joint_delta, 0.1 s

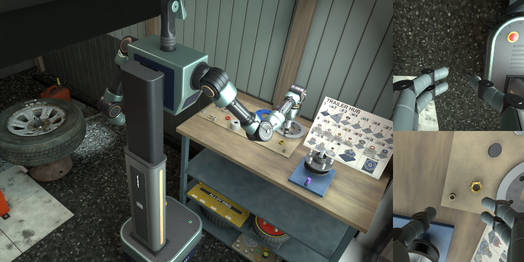R joints 23 35 86 34 -110 -20, 503 -453 987, -1 0 -100, 95 30 -1, 65, tips 0 -41 145, 12 41 147, -12 40 147. L joints -32 8 72 0 -41 89, 105 330 594, -2 12 -99, -8 -99 -12, 30, tips 0 24 145, 12 -23 147, -12 -23 147. Torso joints 821. Base. Camera -920 -856 2028, 65 45 -62, 61 -79 6

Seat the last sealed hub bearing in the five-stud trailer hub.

R517405503408486472501t500500500i500500500m500500500 L500500500501500500501t500500500i500500500m500500500
